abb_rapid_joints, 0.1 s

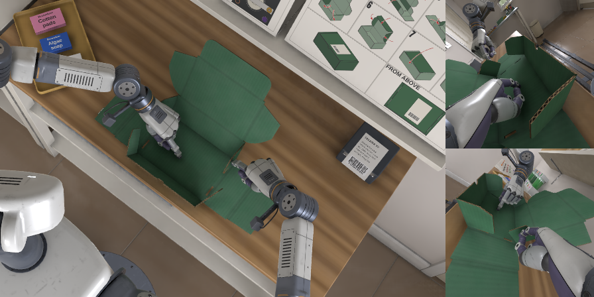R joints 36 51 -48 92 98 -51 -58, 532 -199 903, 10 20 -97, 31 92 22, 0, tips 32 78 94, 28 108 122, 5 41 64, -10 37 59, -22 38 54. L joints 61 39 -89 91 101 -42 -53, 490 61 864, 0 -10 -100, -3 100 -10, 0, tips 32 -78 94, 29 -110 122, 5 -40 64, -10 -38 59, -22 -37 55. Torso joints 776. Base. Camera 64 -320 2385, 31 15 -94, 60 -80 7
T_ROB_R: MoveAbsJ [35.7,51.4,-48.3,91.9,98.5,-51.4,-57.7], vmax, fine, tool0;
T_ROB_R: g_MoveTo 0.0;
T_ROB_R: Set_thumb [32.5,78.3,94.1];
T_ROB_R: Set_index [28.4,108.2,121.7];
T_ROB_R: Set_middle [5.3,40.6,63.8];
T_ROB_R: Set_ring [-9.9,37.4,58.8];
T_ROB_R: Set_little [-22.0,37.6,54.3];
T_ROB_L: MoveAbsJ [61.3,39.0,-88.8,90.8,101.2,-41.9,-53.0], vmax, fine, tool0;
T_ROB_L: g_MoveTo 0.0;
T_ROB_L: Set_thumb [32.3,-77.7,94.0];
T_ROB_L: Set_index [28.8,-109.5,121.5];
T_ROB_L: Set_middle [5.1,-40.4,64.0];
T_ROB_L: Set_ring [-9.9,-37.7,58.7];
T_ROB_L: Set_little [-21.7,-37.1,54.7];
Set_torso [775.6];
Set_base [0.0,0.0,0.0];

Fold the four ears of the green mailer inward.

T_ROB_R: MoveAbsJ [36.4,51.0,-52.6,100.8,78.3,-42.7,-38.4], vmax, fine, tool0;
T_ROB_R: Set_thumb [32.4,78.5,94.0];
T_ROB_R: Set_index [29.5,110.4,120.9];
T_ROB_R: Set_middle [5.3,39.9,64.6];
T_ROB_R: Set_ring [-10.1,37.6,59.5];
T_ROB_R: Set_little [-21.4,37.7,54.7];
T_ROB_L: MoveAbsJ [62.1,38.1,-90.8,89.9,98.2,-42.5,-50.7], vmax, fine, tool0;
T_ROB_L: Set_thumb [32.9,-78.2,94.7];
T_ROB_L: Set_index [25.6,-86.3,126.7];
T_ROB_L: Set_middle [5.2,-40.4,63.9];
T_ROB_L: Set_ring [-9.9,-37.7,58.6];
T_ROB_L: Set_little [-21.4,-37.2,54.7];
Set_torso [774.8];
Set_base [0.0,-0.1,0.0];
